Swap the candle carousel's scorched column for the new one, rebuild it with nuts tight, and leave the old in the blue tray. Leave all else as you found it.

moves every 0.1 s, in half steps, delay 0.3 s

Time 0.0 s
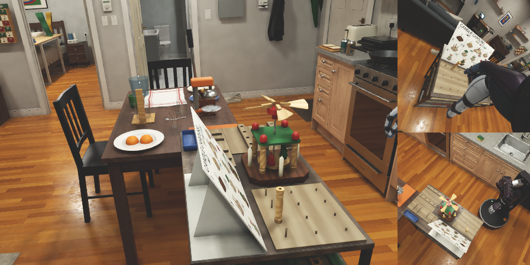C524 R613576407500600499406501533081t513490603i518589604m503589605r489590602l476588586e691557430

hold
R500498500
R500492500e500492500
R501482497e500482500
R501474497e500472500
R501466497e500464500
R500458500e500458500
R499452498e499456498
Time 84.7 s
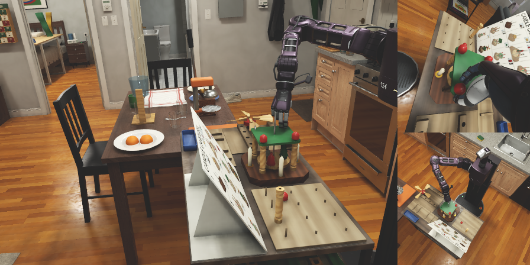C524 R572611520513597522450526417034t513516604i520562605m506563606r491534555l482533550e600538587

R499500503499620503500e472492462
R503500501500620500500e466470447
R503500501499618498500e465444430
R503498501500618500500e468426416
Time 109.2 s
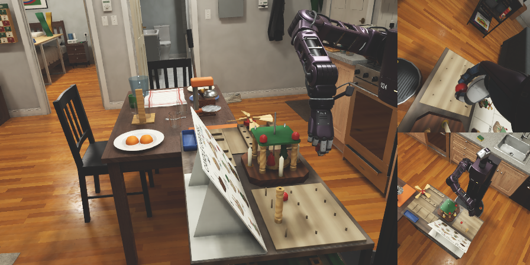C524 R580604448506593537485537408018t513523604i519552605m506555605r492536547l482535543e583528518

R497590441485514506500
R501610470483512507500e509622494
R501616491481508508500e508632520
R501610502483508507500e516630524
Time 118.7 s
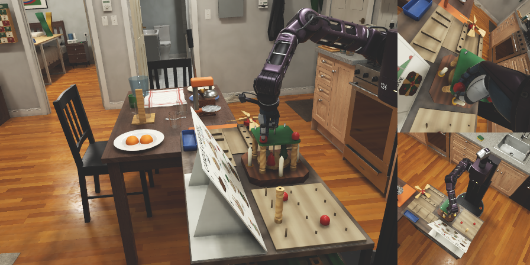C524 R547611491495597474520526595018t513524604i520555605m504555605r492534550l483533545e583528521

R498500496500444500500e493510535
R501500497501472502500
Ri499488497m500490496r500501499l500501499
R501500497500500500500
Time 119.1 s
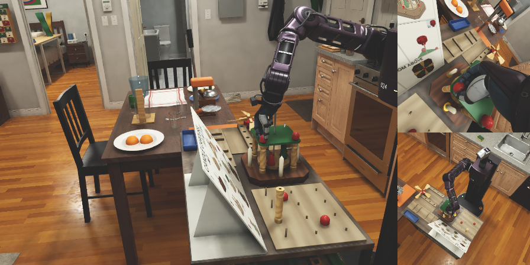C524 R547611491508597475473526593018t513525604i519555605m504555605r492534548l482533544e583527526

hold
hold
R501500497500478500500t502517495i498490497m500492497r500501499l500501500
R500502496500450500500t501514496i499491498m501493498e496506528
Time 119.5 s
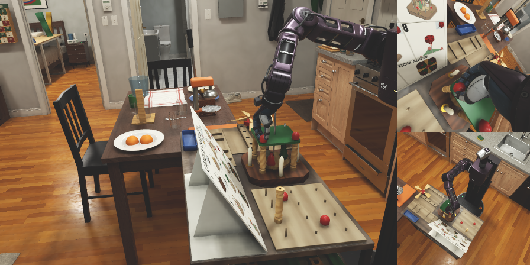C524 R547611491510597477461526589018t513525604i520555605m504555605r491535548l482534543e582527529

R500502494500416500500t501512497i499492498m501494498e493518552
R500502494500392500500t501510497i499493498m501495498
R499502492500378500500t501509497
R501502491500376500500i499494498m500496498
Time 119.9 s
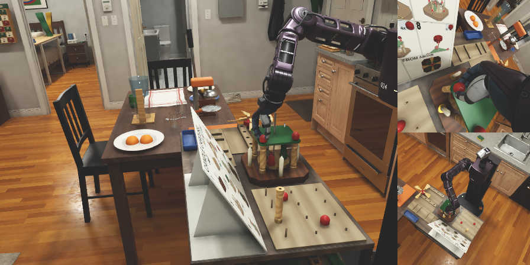C524 R547611491514597478448526582018t513525604i520555606m504555605r492536547l482535543e582527531

R503502490500376500500t502509498i499495499m500496499
R504500490499376498500t502508498
R505500491499378498500
R505502491500380500500m500496499e501528534
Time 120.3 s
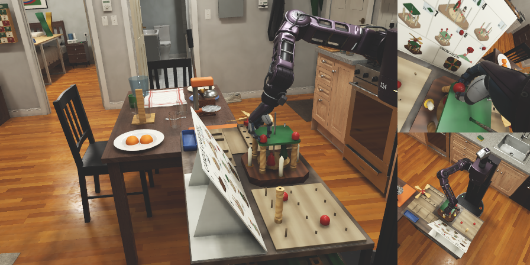C524 R547611491526597498404526510019t512524604i520554605m505555604r492536547l482535543e582530543

R506502493500382500500r500500501
R509502494500380500500i499496499m500497499l500499500
R509502494502378499500t502508499
R507502497502378499500
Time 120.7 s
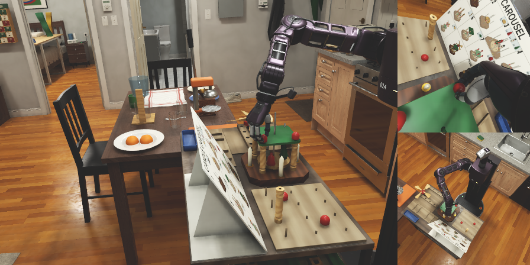C524 R546611490519597518429526435019t512523604i520554606m505554605r492536547l482535543e582534552

R507502497501378497500l501500501e490548476
R508502499501376497500
R509502501501374497500
R507504501501374497500t499508498m500498499
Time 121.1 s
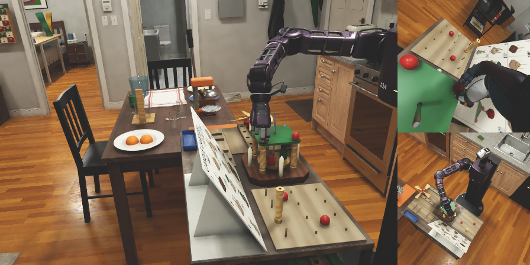C524 R547611490498596526502526404019t514523605i520554606m505554605r492536548l481535543e581544554

R505504502501376497500
R505502502502376499500
R503502503504376498500e505410405
R502502504504376498500e512414402
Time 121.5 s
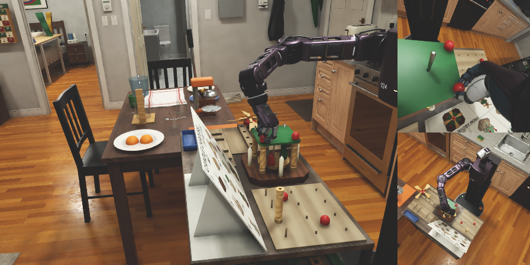C524 R547611490481597518568526431019t515523605i520555606m505554605r492536548l482535544e579552546

R499500503502390499500t498508498i500496499m500499500e514442423
R499502503502412499500e511470452
R501502502502446499500
R500502500502476499500
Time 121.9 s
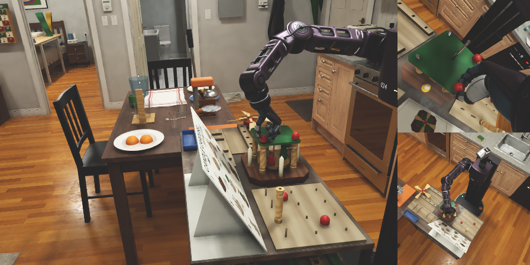C524 R547611490474596495595526517019t515523605i520555606m505554604r492536548l482535544e579538529

R501502497
hold
hold
R501502497503516501500t499504499i500497499
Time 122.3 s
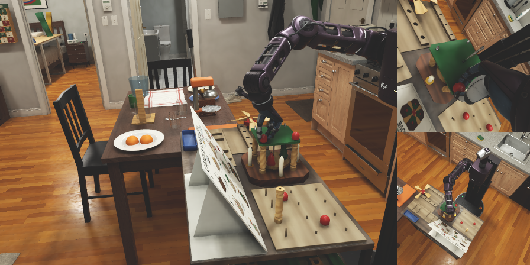C524 R547611491478597486584526547019t513523604i520555606m505555605r492536548l482535544e581534523

R502502495503536501500t500501500i500499500m500499500
R502502495500572500500t500498500i500502500m500502500e492522527
R501502493498602501500t501496500i500504500m500504500e488534550
R500502496500618500500t501493500i499508500m500508500r500499501l500500501
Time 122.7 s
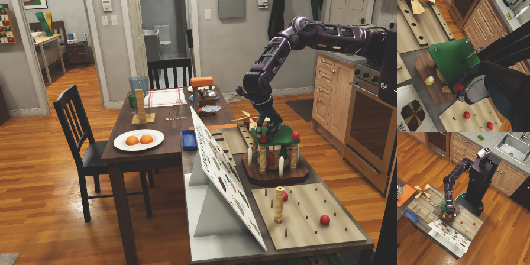C524 R547611491477597488586526545019t513523604i520555606m505555605r492536548l482535544e581534523

R502500495500620500500i499507499m500507500r500499503l500498502e495522562
R502498495500618500500t500497500i499504499m500504500r500500503l501498503
R500498496498618501500r500500503l500499502e502502564
R498498496498620501500i500499500r500500503l500500502e506498562
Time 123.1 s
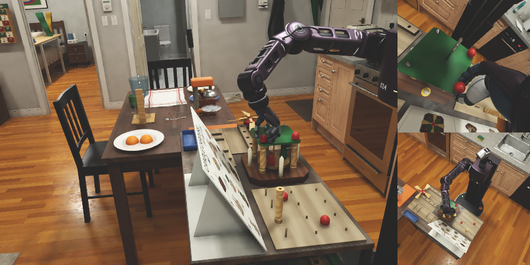C524 R547612490474597503596526487027t513519604i521559606m505559605r492536548l482535544e579539531

R498498496498620501500r500500502
R498498496498618501500r500500502l500500501
R498498496498618501500l500500501e512466530
R499498498500620500500l500500501
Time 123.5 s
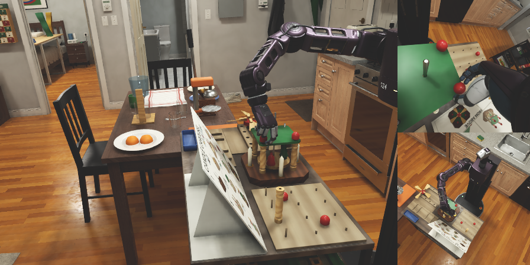C524 R547612490488597523546526415034t513516604i520563605m505563605r492535552l482533547e579540543

R499498498498618501500r500499501l500500501
R500498500498610501500l500500501
R500498500500600500500e519428436
R499498503500598500500r500499501l501500501e514452445
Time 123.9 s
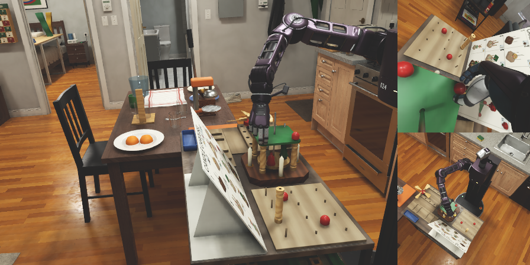C524 R547612490509596525468526409034t513516604i520563605m505563605r492535554l482533548e582533549

R499498503500600500500e507476465
R499500503498606501500e500500483
R501498502499614503500e491522499
R503498501501618502500e482544509
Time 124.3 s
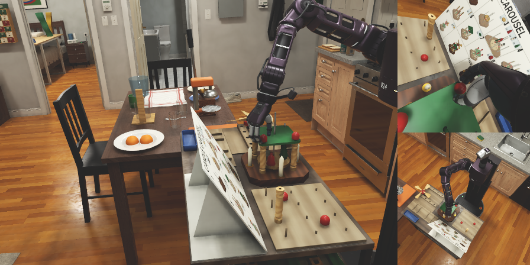C524 R547612490523596513417526451034t513516604i520562605m505563605r492534555l482533549e585519538

R503498501501620502500e477560513
R503500501498620501500e479560502
R505500502498618501500
R507500501500618500500
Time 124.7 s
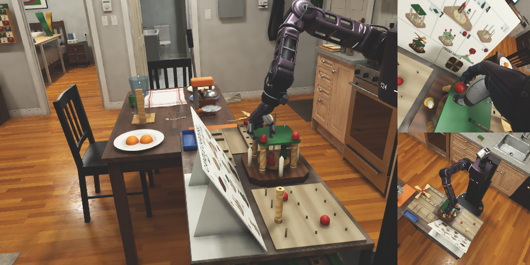C524 R547611491525597494407526525034t513516604i520562605m505563605r492534555l482533550e584522537

R508500499502618499500e497512450
R507500497500618500500e500504448
R507498497501618502500e505496448
R506498498500614500500e502504458
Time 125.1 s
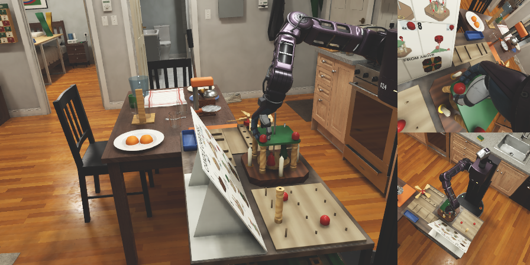C524 R547612491514596478447526581034t513516604i520562605m505563605r492534555l482533550e581531535

R508500499500594500500e509488453
R506500498500570500500e518474443
R502496499501538502500
R501496497e508490482
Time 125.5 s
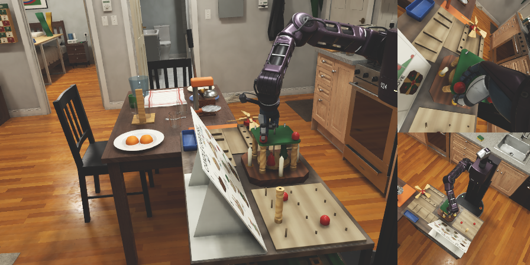C524 R547612491492597475532526591034t513516604i520562605m505563605r492534555l482533550e581531525

R502500499500502500500
hold
Rt499502500i500498500m500498500
Rt499505500i500496500m500496500
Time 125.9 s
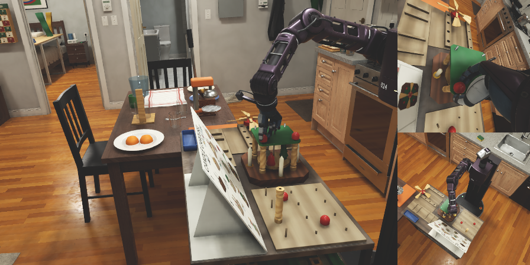C524 R547611490486597478552526581034t513516604i520562605m505563605r492534555l482533550e584528517

Ri500496500m500496500
Rt500504500i500496500m500496500
Rt500504500i500496500m500496500
Rt500504500i500496500m500496500
Rt500504500i500495500m500496500
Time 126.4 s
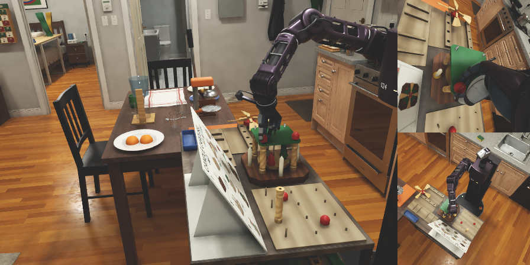C524 R547612490486597478552526581027t512520604i520559605m505560605r492534555l482533550e584528517

Rt500502500i500499500m500499500
Rt501507498i499497499m500498499r500500498l500500499
Rl500500498
R504500498500498500500t501509498i499495499m500495499r500500497
R502500499500482500500m500495499l500500498
R502498499500460500500r500500498l500500498e495502519
R500498500500428500500r500500498e493500531
R498500501500398500500
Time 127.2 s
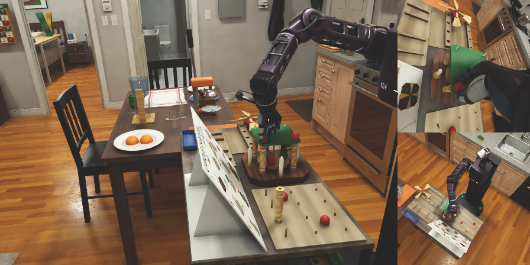C524 R547612491486597478552526581021t513523604i520556605m505557605r492534554l482533548e584528517

R497500499500380500500t498508498r500500498l500501498e496492543
R497500497500374500500e492504559
R496500495500374500500e490516575
R498500494500374500500r500501499l500501499e490524577
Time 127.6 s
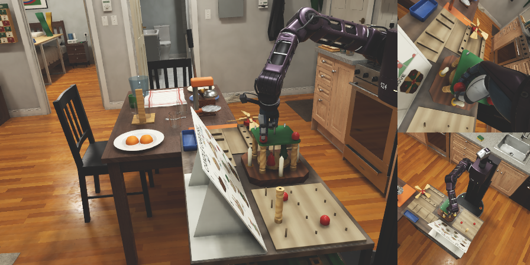C524 R547612491498597474510526596020t514523605i520555606m505555605r492534551l482533546e583527522

R500500494500374500500
R500500494500374500500
R501500493500374500500
R501500493500376500500i500496499r499501499e504512552
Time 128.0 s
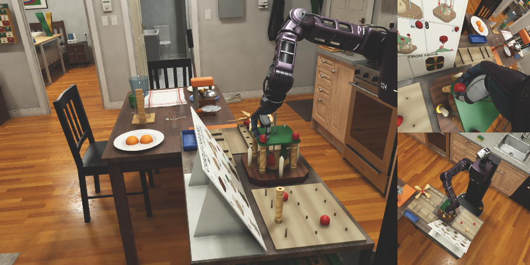C524 R547611491519597482432526568020t513523605i520555606m505556606r492534550l482534544e581529535

R503500492502376499500
R504500494502378499500
R504500494500378500500
R504500494500378500500
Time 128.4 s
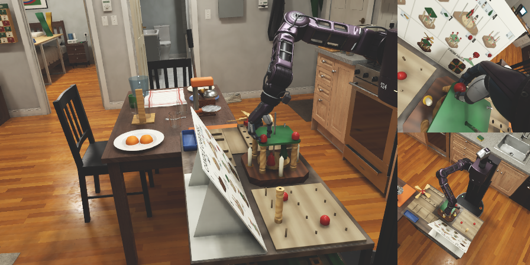C524 R547611491526597500404526501020t512523605i520555606m505556605r492534549l482535544e582531547

R505500496500376500500e495566519
R505500496500374500500
R506502498500374500500
R506502498502372499500e489538463
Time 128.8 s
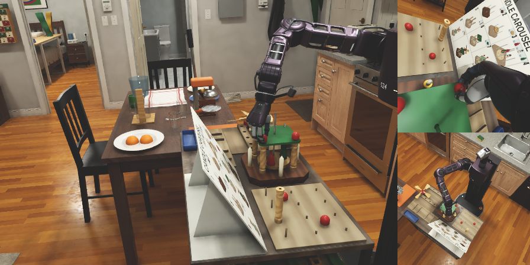C524 R547611490515596521443526422019t512523605i520554605m505555605r491535548l482535544e582538554

R506502498502372499500
R506502500502372499500
R506502500502372499500
R504502500504372498500
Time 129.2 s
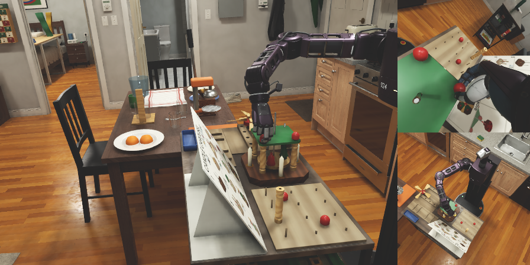C524 R547611490496597525513526404019t513523605i520554605m505555605r491535548l482535544e580549552

R504502500504372498500e502408404
R503500501503374501500e508410402
R501500502503384501500e514436419
R500498504504400498500e513462443
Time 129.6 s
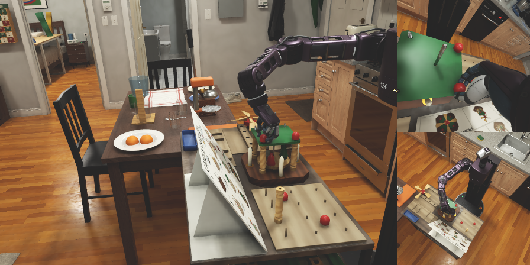C524 R547611490477597510588525459020t514522605i520554605m505554605r491535548l482535544e578549540

R500500504504434498500
R501500502503468501500
R501500502503490501500
hold
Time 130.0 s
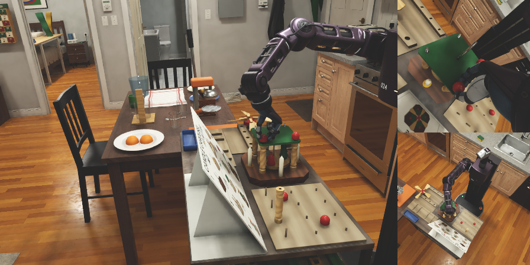C524 R547611490476596489590526534019t513523605i520556605m505554605r491535548l482535544e581535525

Rm500498499
R502500499500502500500t501506498i499497499
R502500499500516500500t500502500i500499500m500499500
R501500497500534500500t500499500i500501500m500501500
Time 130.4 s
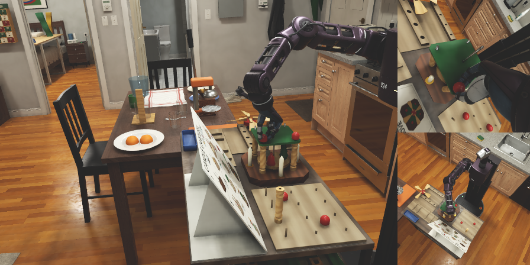C524 R547611490478597487584526547019t511523605i520556606m505554605r491535548l482535544e581534523

R502500495501568502500t500497500i500503500m500503500e493520525
R502500495499598503500t501495500i500505500m500505500e489528548
R502500495498616501500t502493500i500507500m500507500r500499502l500500501
R500500496498620501500t501495500r501498503l500498504e495520562
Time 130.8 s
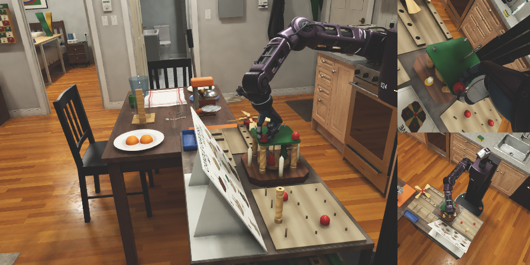C524 R547611490477597490589525538021t511522605i520556606m505555605r491535548l482535544e581535524

R502498495500620500500t501498500i500502500m500503500r500499505l500499503
R500498496500618500500r500500504e504502563
R500498496498618501500l500500501e507498564
R498498496498618501500r500500502l500500501
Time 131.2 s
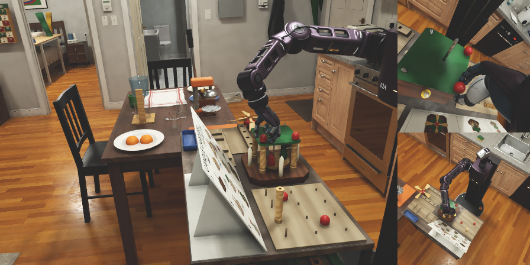C524 R547612490475597509591526467034t512516605i520563606m505562605r491534550l482534545e579539534

R497498497498620501500e511476543
R497498497498620501500r500500502l501500501e512466530
R499500498498618501500r500500501l501500501
R499498498498616501500
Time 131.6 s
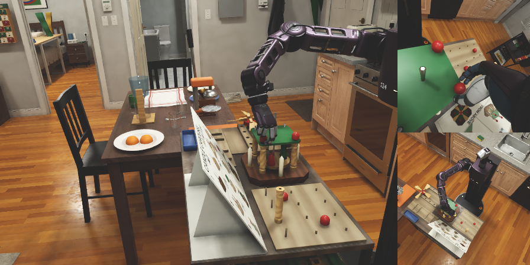C524 R547612490490596524537526411034t512516605i520563606m505562605r491534554l481534548e580539546

R499498498500608500500l500500501
R500498500500602500500e519428434
R501498502500598500500e515452446
R501498502498602501500e509476464
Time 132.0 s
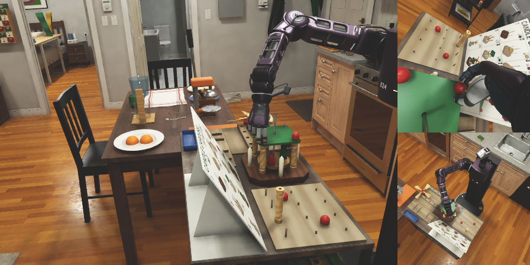C524 R547612490511597524459526412034t512516605i520563606m505562605r491534555l482534549e583528547

R501500502498606501500e500500483
R501498502501612502500e491522499
R501498502501616502500e482542509
R501500502499618503500e479558511
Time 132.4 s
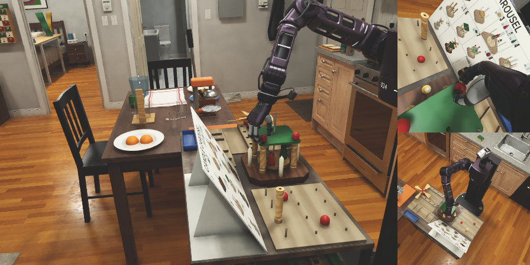C524 R547612490524596511413526459034t512516605i520563606m505562605r491534555l482534549e586518537

R503500501499620503500e479560502
R505500502500618500500
R507498501500620500500
R508500499500618500500e499506449
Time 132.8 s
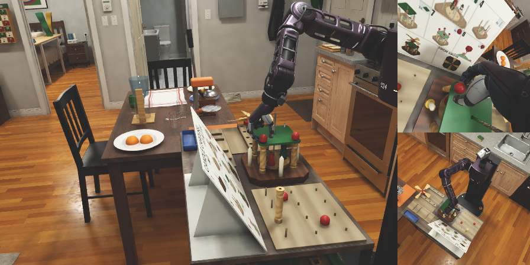C524 R547611491524597491410526534034t512516605i520563606m505562605r491534555l482534549e583525538

R508500499500618500500e501502450
R506498500500618500500e503498449
R508498499500612500500
R507500497500596500500e509490453
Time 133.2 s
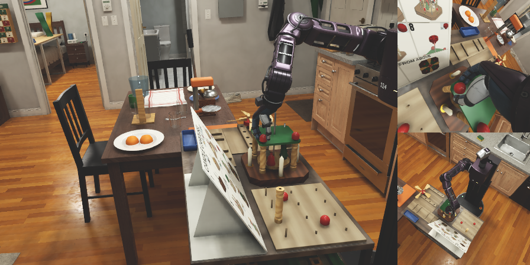C524 R547612491510597476465526590034t512516605i520563606m505562605r491534555l482534549e581531532

R506502498500572500500e520472438
R501496497501538502500
R501494497501514502500
hold
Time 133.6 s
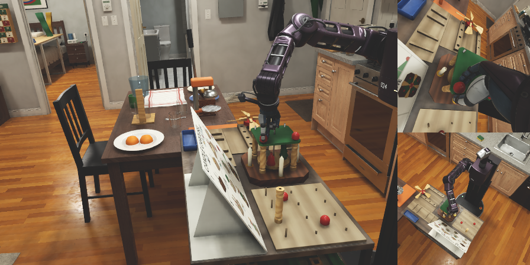C524 R548612491491597476538526589034t512516605i520563606m505562605r491534555l482534549e582531523

hold
hold
R504500498
hold
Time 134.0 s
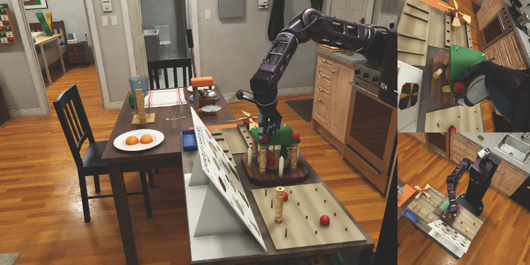C524 R547611490486597478553526581034t512516605i520563606m505562605r491534555l482534549e584528517

R504500498
R504500498
hold
hold
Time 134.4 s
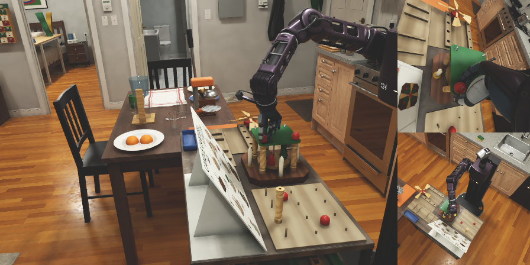C524 R547611491486597478552526581034t512516605i520563606m505562605r491534555l482534549e584528518

Rt500503500i500497500m500498500l501499501
Rt500505500i500494500m500495500
Rt500505500i500494500
Rt500505500i500494500m500495500
Rt500504500i500494500m500495500
